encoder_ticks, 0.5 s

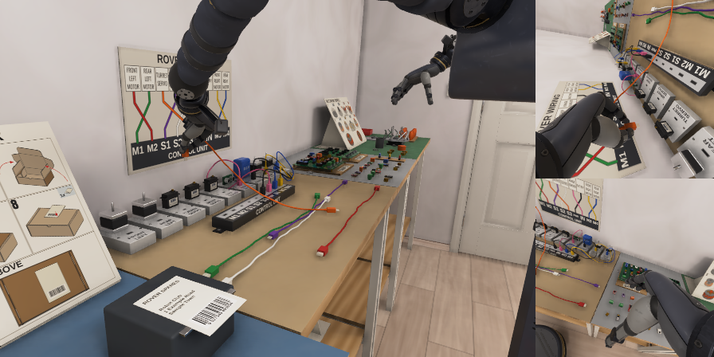R joints 85 82 -90 117 99 -46 13, 466 -275 289, -13 31 -94, 92 39 0, 96, tips 15 -12 123, 21 106 124, 4 106 125, -13 107 122, -28 104 102. L joints 25 93 -55 94 158 -20 -135, 499 518 186, 61 26 -75, -41 91 -1, 1, tips 16 -36 124, 16 -58 126, 6 -45 63, -10 -43 56, -22 -42 51. Torso joints 812. Base. Camera -299 825 335, 80 -54 -25, -55 -83 2
3020,2983,1027,3375,3177,1521,2198,96,15,-12,123,21,106,124,4,106,125,-13,107,122,-28,104,102,2333,3108,1417,3119,3849,1819,508,1,16,-36,124,16,-58,126,6,-45,63,-10,-43,56,-22,-42,51,812,0,0,2048

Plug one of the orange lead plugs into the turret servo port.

3020,2983,1027,3375,3177,1521,2198,96,15,-12,123,21,106,124,4,106,125,-13,107,122,-28,104,102,2334,3072,1397,3102,3902,1862,433,0,17,-42,122,17,-51,123,6,-45,63,-10,-43,56,-22,-42,51,812,0,0,2048
